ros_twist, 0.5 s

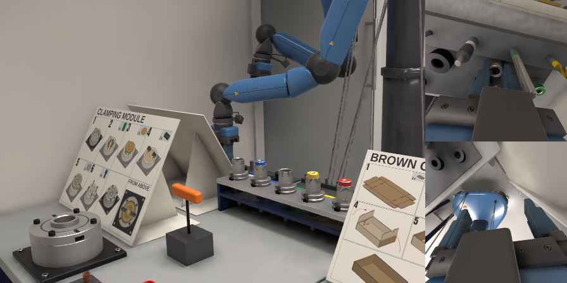R 347 -175 234, 18 3 -98, 20 -98 1, 94. L 487 55 48, 0 0 -100, 62 -78 0, 24. Base. Camera 557 1497 427, -2 -98 -21, -100 3 -5

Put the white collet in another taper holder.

right_twist: {linear: {x: 0.000, y: 0.000, z: 0.000}, angular: {x: 0.00, y: 0.00, z: 0.00}}
right_gripper: {position: 0.094}
left_twist: {linear: {x: -0.013, y: 0.016, z: 0.072}, angular: {x: 0.00, y: 0.02, z: 0.09}}
left_gripper: {position: 0.000}
cmd_vel: {linear: {x: 0.000, y: 0.000}, angular: {z: 0.000}}
